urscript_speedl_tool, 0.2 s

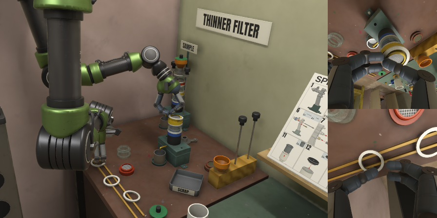R -211 653 939, 0 100 0, 32 0 -95, 14, tips 0 -16 130, 12 15 130, -12 15 131. L 48 505 1046, 8 97 -25, 96 -14 -23, 0, tips 0 9 129, 12 -6 131, -12 -6 130. Base. Camera 695, 2 42 91, 100 -5 0

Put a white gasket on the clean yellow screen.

speedl(in_tool([0.000, 0.000, 0.000, 0.00, 0.00, 0.00]), a=5) # right
rq_move(228) # right
set_thumb([0.000, 0.000, 0.000]) # right
set_index([0.000, 0.000, 0.000]) # right
set_middle([0.000, 0.000, 0.000]) # right
speedl(in_tool([0.000, 0.000, 0.000, 0.00, 0.00, 0.00]), a=5) # left
rq_move(233) # left
set_thumb([0.000, 0.026, 0.000]) # left
set_index([0.000, -0.031, 0.000]) # left
set_middle([0.000, -0.028, 0.000]) # left
set_base([0.000, 0.000, 0.00])
